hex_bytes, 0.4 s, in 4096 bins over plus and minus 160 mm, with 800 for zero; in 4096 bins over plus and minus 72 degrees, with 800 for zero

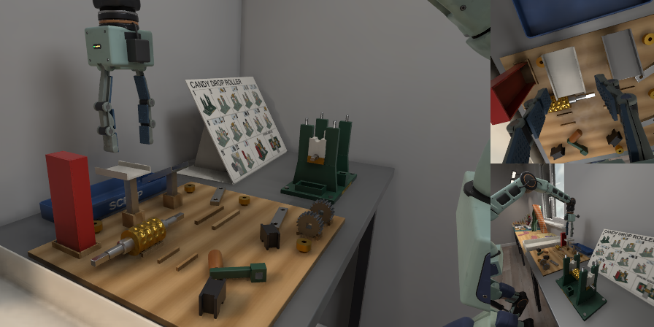R -206 134 616, 3 100 -2, 50 0 87, 70. Base. Camera 312, 1 28 96, 100 -3 0

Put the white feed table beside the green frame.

85377F88D8008008007ED800800800
